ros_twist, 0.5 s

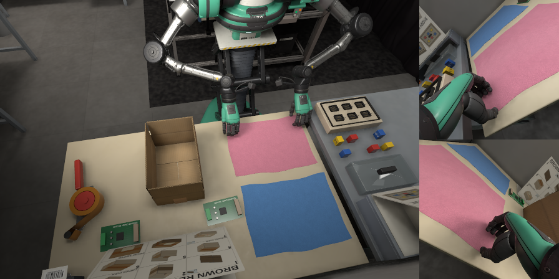R 414 -145 816, 1 -1 -100, 100 0 1, 39, tips 15 20 124, 21 74 125, 4 74 125, -12 75 122, -28 77 109. L 414 149 815, 0 1 -100, -100 0 0, 39, tips 15 -19 124, 21 -73 125, 4 -74 125, -12 -74 122, -27 -76 109. Base. Camera 983 -354 1711, -50 9 -86, 17 99 0

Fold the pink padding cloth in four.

right_twist: {linear: {x: 0.000, y: 0.000, z: -0.006}, angular: {x: 0.00, y: 0.00, z: 0.00}}
right_gripper: {position: 0.040}
right_thumb: {thumb_x: 0.005, thumb_y: 0.002, thumb_z: 0.001}
right_index: {index_x: 0.000, index_y: 0.000, index_z: 0.000}
right_middle: {middle_x: 0.000, middle_y: 0.000, middle_z: 0.000}
right_ring: {ring_x: 0.000, ring_y: 0.000, ring_z: 0.000}
right_little: {little_x: 0.000, little_y: 0.000, little_z: 0.000}
left_twist: {linear: {x: 0.000, y: 0.002, z: 0.001}, angular: {x: 0.00, y: 0.00, z: 0.00}}
left_gripper: {position: 0.040}
left_thumb: {thumb_x: 0.000, thumb_y: 0.000, thumb_z: 0.000}
left_index: {index_x: 0.000, index_y: 0.000, index_z: 0.000}
left_middle: {middle_x: 0.000, middle_y: 0.000, middle_z: 0.000}
left_ring: {ring_x: 0.000, ring_y: 0.000, ring_z: 0.000}
left_little: {little_x: 0.000, little_y: 0.000, little_z: 0.000}
cmd_vel: {linear: {x: 0.000, y: 0.000}, angular: {z: 0.000}}
